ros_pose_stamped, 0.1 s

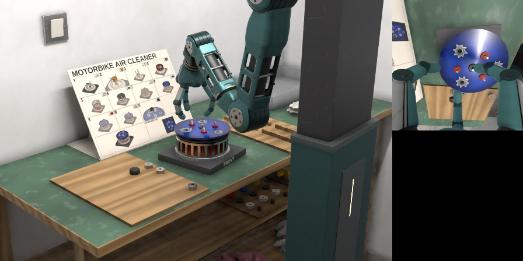R 419 -89 944, 0 0 -100, -88 48 0, 73, tips 0 -47 148, 38 22 148, -38 22 148. Base. Camera -730 1197 1541, 62 -70 -36, -75 -66 0
pose: {position: {x: 0.4191, y: -0.0888, z: 0.9442}, orientation: {x: 0.508, y: -0.861, z: 0.000, w: 0.002}}
gripper: {position: 0.0731}
thumb: {thumb_x: 0.0000, thumb_y: -0.0466, thumb_z: 0.1478}
index: {index_x: 0.0381, index_y: 0.0220, index_z: 0.1483}
middle: {middle_x: -0.0381, middle_y: 0.0220, middle_z: 0.1482}
base: {forward: 0.0000, left: 0.0000, turn_left: 0.000}

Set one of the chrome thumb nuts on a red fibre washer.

pose: {position: {x: 0.4190, y: -0.0888, z: 0.9441}, orientation: {x: 0.508, y: -0.861, z: 0.000, w: 0.002}}
gripper: {position: 0.1478}
thumb: {thumb_x: 0.0000, thumb_y: -0.1075, thumb_z: 0.1359}
index: {index_x: 0.0919, index_y: 0.0530, index_z: 0.1391}
middle: {middle_x: -0.0919, middle_y: 0.0530, middle_z: 0.1391}
